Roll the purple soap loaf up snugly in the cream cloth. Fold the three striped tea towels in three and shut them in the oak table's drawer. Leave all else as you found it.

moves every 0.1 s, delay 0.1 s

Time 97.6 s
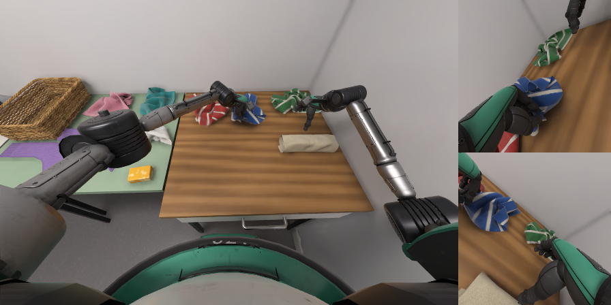C555 R579613372500600505491495599090t515495624i521599625m504599625r487600622l473597606e599582265 L512624386504600507448508415000t518459623i522446627m502451625r487453621l472451610e447558297 E500552

R493496495503497500500t500512500i500488500m500488500r500489500l500488503 L498485496503500498500t503462478m503511494
R488494492505495501500t500511500i500488500m500488500r500489500l500495501 L497473494505500497500
R485493490506493501500t500511500i500488500m500488500r500489500l499499499 L496465492506500496500
R484492489507491501500t500502500i500499500m500499500l499502498 L495460491506500496500
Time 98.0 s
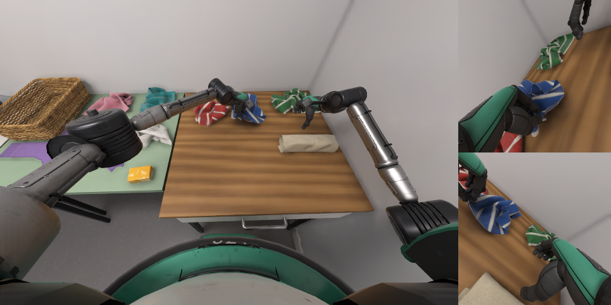C555 R576612371499600509487491599067t515505625i521588625m504588625r487590622l474583611e600583262 L512618385507599511449513415000t518460624i522447627m503450625r487453621l472451610e441558297 E500552

R483492489507491501500t500508500i500496500m500499500r500493500l499499498 L495460491506500496500
R483492490507491502500t500502500i500497500m500497500r500498500l499503498 L495461490506500496500e473491497
R484492489507491503500t500504500r500497500l499499499 L495461489507500495500e474491496
R484493489507491503500t500503500m500498500 L493462488507500495500
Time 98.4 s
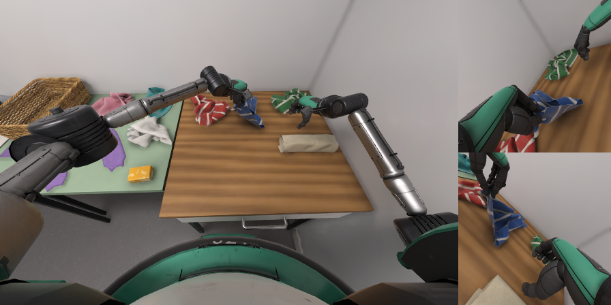C555 R569609367495598519475481595055t515513625i521582625m504583625r487581622l473583609e602584256 L511601382512597520450524417000t518460624i522447627m503450625r487453621l472451610e429555296 E500552

R484493488507490503500t500512499i500494500m500498500 L493462487507500495500
R483494488508490503500t500501500i500499500m500499500 L492463487507500495500
R484493489508490503500i500501500 L492462487508501495500
R484494489508489503500 L492463487508501495500
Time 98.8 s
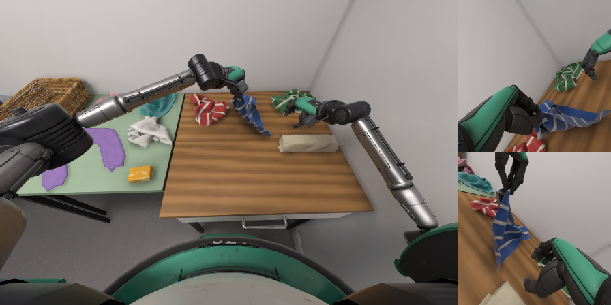C555 R562606363488595528464470588043t515520624i521577625m504580625r487580622l472582609e605584250 L508586377519593531452536420000t518459624i522447627m503450625r487453621l472451610e419553293 E500552

R484493489507489504500 L493463486507500495500
R484493488507490505500 L492463486507500496500e482493493
R484493488508490505500 L492463486507500496500e483492493
R484494488508489506500 L492464485507500495500e484493492
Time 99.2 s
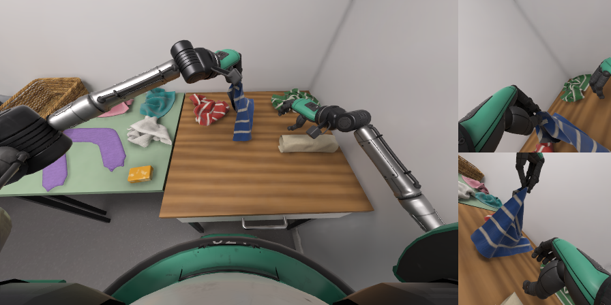C555 R555603358478591535453459578049t515515625i521579625m504579625r487580622l472582609e607583246 L505570372525588541454548425000t518459624i522446627m503451625r487453621l472451610e411551289 E500552

R484494489508489506500 L493463485507500495500
R484494489508489506500 L492464485507500495500
R484494489507490506500 L492465485507500496500
R487494492506491506500 L493470487506500496500
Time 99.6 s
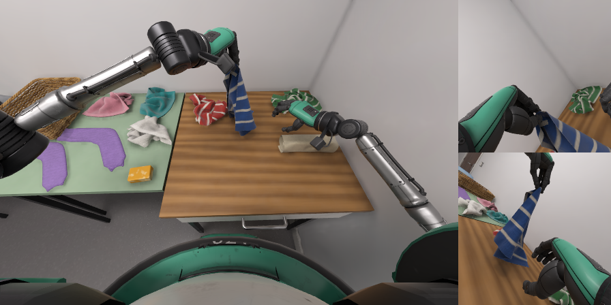C555 R548600353465584541446446564049t515515625i521579625m504579625r487580622l472582609e609583242 L502555366530581550458558430000t518459624i522446627m503451625r487453621l472451610e405549286 E500552

R490496494505493504500 L496477491504500497500
R494498496 L498488496
R498499498501499501500
R500500500
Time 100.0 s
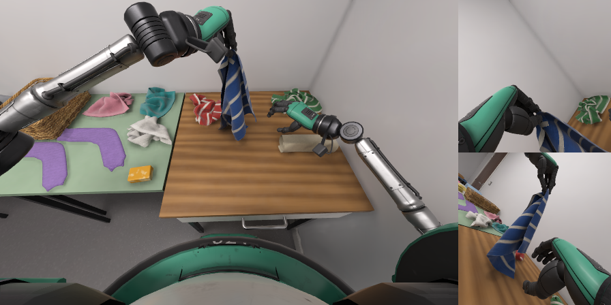C555 R544598351457579543443439555050t515515625i521579625m504579625r487580622l472582609e608584240 L501545362533577555460564434000t518459624i522446627m503451625r487453621l472451610e402547284 E500552

L500500499
hold
L500500500501500500500
L500500500
